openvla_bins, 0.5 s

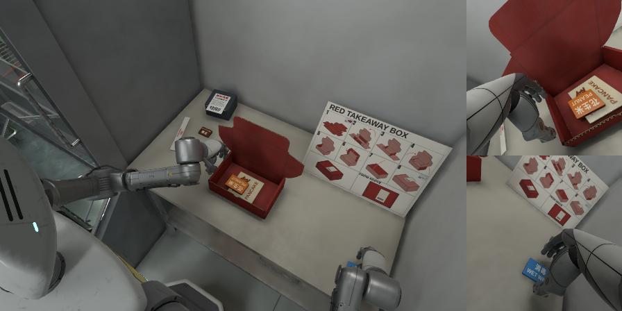R 403 364 930, 2 58 82, 49 -72 49, 64, tips 12 11 134, 24 90 135, 6 93 135, -11 94 131. L -61 32 1092, 3 57 82, -52 71 -48, 67, tips 12 -9 134, 25 -92 135, 6 -92 135, -12 -93 132. Base. Camera 1827, -2 -57 -82

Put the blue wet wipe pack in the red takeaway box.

128 128 128 128 128 128 165 128 127 128 128 130 128 128 128 128 128 128 128 128 128 128 129 128 127 165 128 128 128 128 128 128 128 128 128 128 128 128 128 128 128
